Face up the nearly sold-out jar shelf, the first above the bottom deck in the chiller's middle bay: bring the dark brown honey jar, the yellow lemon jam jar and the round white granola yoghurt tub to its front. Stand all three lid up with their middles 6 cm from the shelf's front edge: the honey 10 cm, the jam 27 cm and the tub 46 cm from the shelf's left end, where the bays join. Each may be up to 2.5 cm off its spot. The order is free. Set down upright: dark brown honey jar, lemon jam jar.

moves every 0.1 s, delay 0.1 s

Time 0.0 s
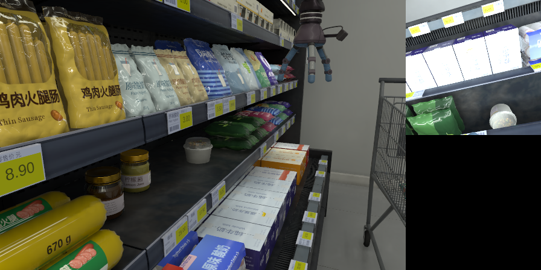C512 R577504485500600500407500464142t500418647i571541647m429541647e596442468

hold
R499500500501502501500t500505500i496498500m504498500
R498500500502504502500
R496500499504510505500t500504500i496498500m504498500
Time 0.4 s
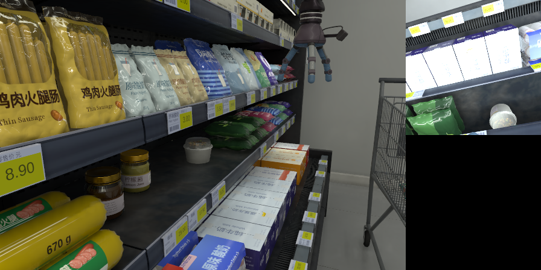C512 R577504485500600501406500465142t500421647i568539647m432539647e596442467

R493499498506515508500t500503500i497498500m503498500
R490497498508521512500t500502501i496497501m504497501
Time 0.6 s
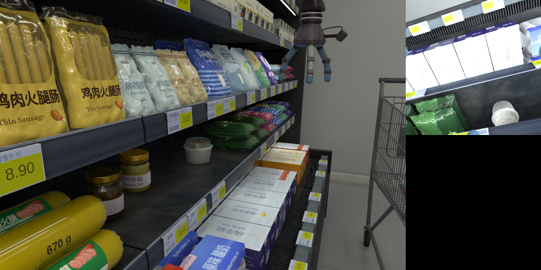C512 R577504485498600502405499468138t500423647i566539647m434539647e596442467

R487495498509526515500t500512503i483490504m517490504
R485493498508529518500t500501500i499499500m501499500
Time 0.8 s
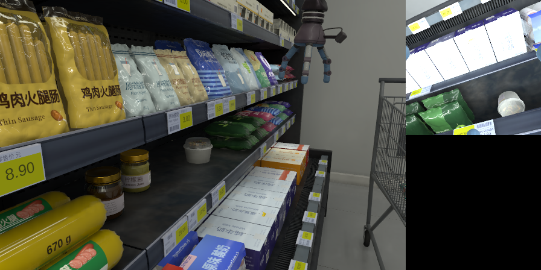C512 R575504485492599507402494479133t500425647i564537647m436537647e598442464

R484490498507530520500t500508501i489494501m511494501
R483487498506530522500t500495498i508505497m492505497
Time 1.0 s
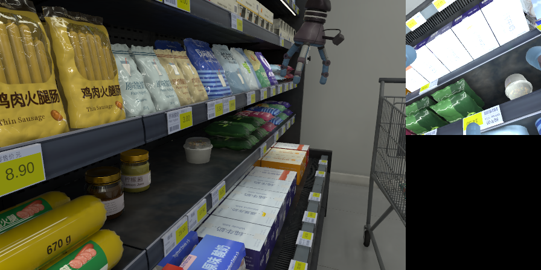C512 R572503485484598514401485495117t500431649i556532649m444532649e600442459

R483485498505530524500
R483482498503529525500
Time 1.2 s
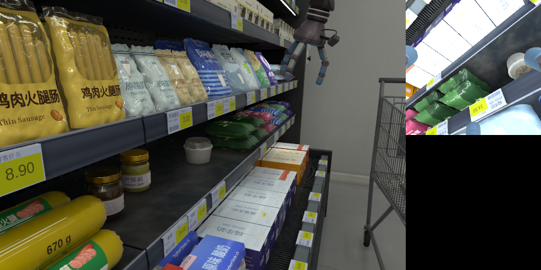C512 R569501485476595521405473512115t500431648i556532649m444532649e603442455

R483480498501528526500
R483478497500526527500
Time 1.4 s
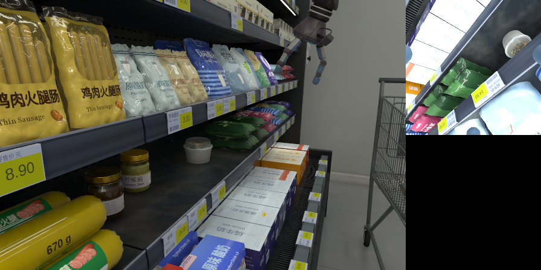C512 R565497484464588530416456531131t500426647i563537647m437537647e607442449

R484476497498525528500
R484474496497524529500
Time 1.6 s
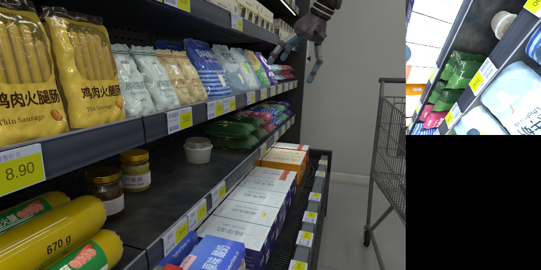C512 R562493484456582536430443543132t500426647i564537647m436537647e609442445

R485472496495523530500
R485470496494522531500
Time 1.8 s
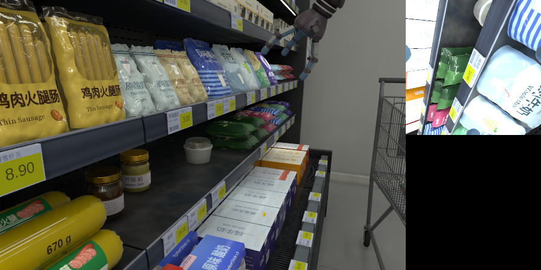C512 R560490484450577540443436551132t500426647i564537647m436537647e610442443

R486468495493520532500
R486467494492518532500
